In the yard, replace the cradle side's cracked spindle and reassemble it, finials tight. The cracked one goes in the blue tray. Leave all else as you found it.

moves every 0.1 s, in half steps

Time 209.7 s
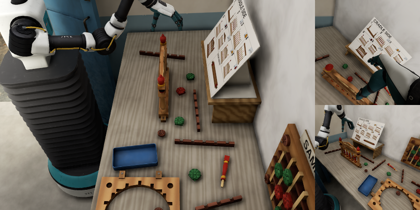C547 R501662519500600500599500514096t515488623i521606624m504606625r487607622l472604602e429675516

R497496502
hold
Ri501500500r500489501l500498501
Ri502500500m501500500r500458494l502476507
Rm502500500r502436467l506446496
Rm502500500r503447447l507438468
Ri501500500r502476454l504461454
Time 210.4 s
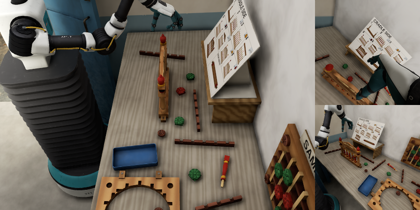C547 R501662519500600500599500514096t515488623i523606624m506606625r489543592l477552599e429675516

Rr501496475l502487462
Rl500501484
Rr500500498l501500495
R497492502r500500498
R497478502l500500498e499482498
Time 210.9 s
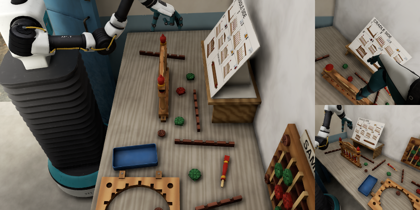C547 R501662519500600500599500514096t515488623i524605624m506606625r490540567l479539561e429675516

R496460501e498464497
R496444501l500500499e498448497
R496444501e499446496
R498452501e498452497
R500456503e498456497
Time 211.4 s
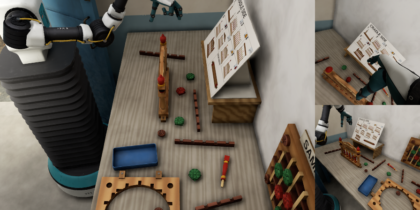C547 R501650519500600500599500514096t515488623i524605624m506606625r490540566l478539560e429663516

R500460503e496460498
R498458501e496460498
R498456501e496458498
R497462502e496462498
R497474502e494472499
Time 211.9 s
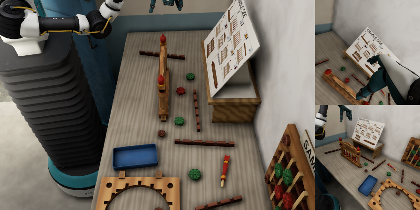C547 R501640519500600500599500514096t515488623i524605624m506606625r490540566l478539560e428651515

R497486502
hold
hold
hold
hold
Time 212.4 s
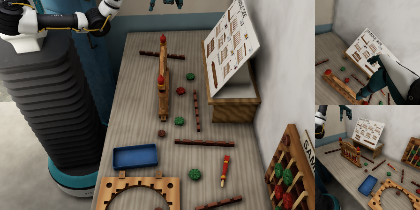C547 R501639519500600500599500514096t515488623i524605624m506606625r490540566l478539560e427650515

hold
R498496501500502500500
R500502497501508502500
R507514489501516504500
R514526479503528508500
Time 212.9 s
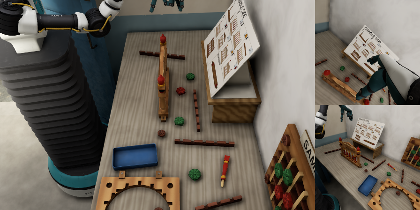C547 R502640518498600501600502509096t515488623i524605624m506606625r490540566l478539560e427650515

R522538470503540510500
R526548462503550510500
R527556453503556510500
R525562445501562507500
R525564437498566504500
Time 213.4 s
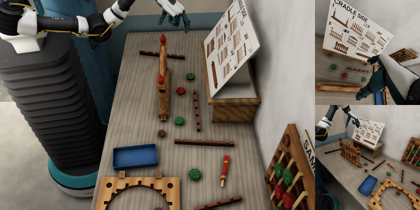C547 R509656505491599507590511459096t515488623i524605624m506606625r490540566l478539560e429653509

R523566432497566502500
R520564431494564499500
R517560431490562497500
R512554435489554496500
R507546441489546493500
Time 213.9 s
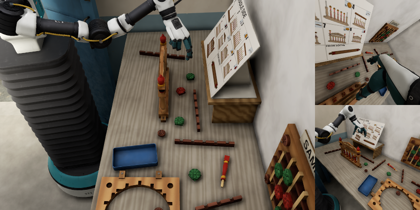C547 R515672487495600505557507418096t515488623i524605624m506606625r490540566l478539560e430655502

R502536450491538492500
R500526462492528493500
R499514476493518495500
R499506488496510498500
hold
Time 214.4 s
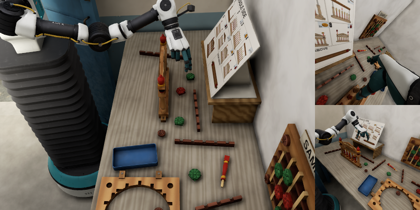C547 R516678479500600500540500408096t515488623i524605624m506606625r490540566l478539560e430657499

R497496502
hold
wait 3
R497494502
R495492504
hold
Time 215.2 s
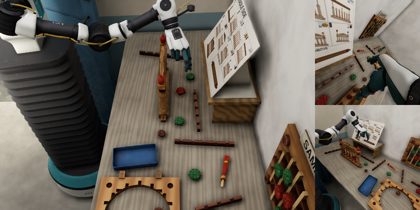C547 R516678479500600500540500408096t515488623i524605624m506606625r490540566l478539560e430657499

hold
R497496502
B498501505
B494502516
B487503532
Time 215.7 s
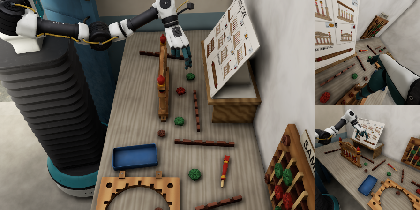C547 R516678485500600500543501410096t515488623i524605624m506606625r490540566l478539560e429657501

B481504547
B477506559
B473507567
B472507570
B472506570
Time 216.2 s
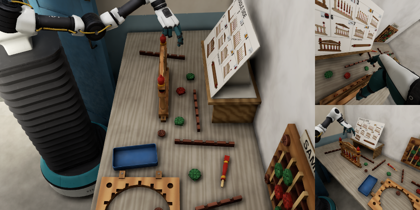C547 R506677525500600500563500422096t515488623i524605624m506606625r490540566l478539560e420657520

B474505565
B478505556
B484504543
B489503528
B495501513
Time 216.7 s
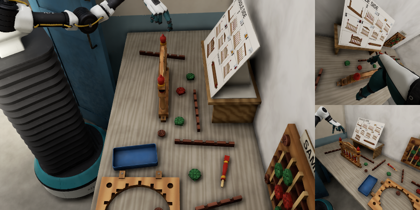C547 R494677551500600500574500433096t515488623i524605624m506606625r490540566l478539560e409657533

R498498501
hold
hold
hold
hold
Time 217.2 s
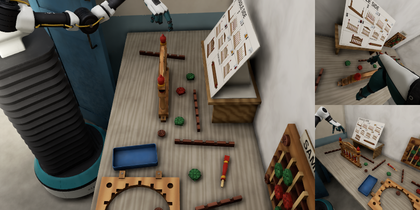C547 R495678551500600500574500433096t515488623i524605624m506606625r490540566l478539560e409657534

hold
hold
hold
R500506497500504500500t500505501i500493501m500494500
R501518494500510500500t500512501i500485501m500488500
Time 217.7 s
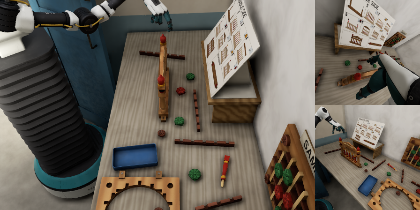C547 R495679551500600500573500432096t515490624i524601625m506603625r490540566l478539560e409657534

R501530492500514500500t500512501i500486501m500488500
R501536492499516498500t500513500i500489500m500488500
R499534496t500512500i500489500m500488500
R499526498500504500500t500513500i500489500m500488500
R497512500t500513500i500489500m500488500
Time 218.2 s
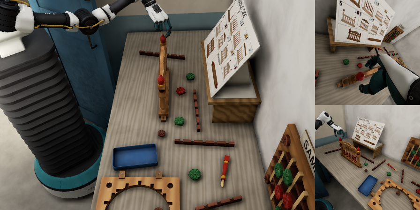C547 R496687549499600500567500426057t515511624i524581626m506584625r490540566l478539560e409658533

Rt500512500i500494500m500488500
Ri500495500m500495500
Rt500502500i500496500m500495500
Rt500498500i500499500m500499500
Rt501510498i500493499m500492498r500501499l501500499
Rt500502500i500499500m500499500r500501500l501500500
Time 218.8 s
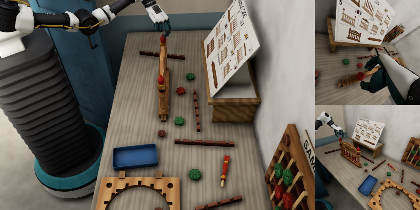C547 R496688549500600500567500426039t515520624i524574626m506573625r490540566l479539560e409658533

Rt501512498i499493499m500494499r500501499l500500499
Rt499496501i500502500m500503501r500500501l500500501
hold
Rt499494501
R497502500
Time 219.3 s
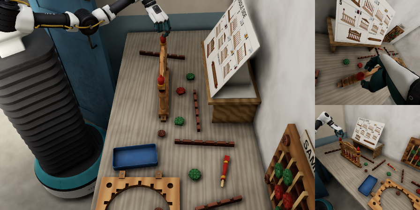C547 R496688549500600500567500426036t515521624i524572625m506573625r490540566l479539560e409658533

R498514501
R500522500
R497526500
R497526500
R497522500
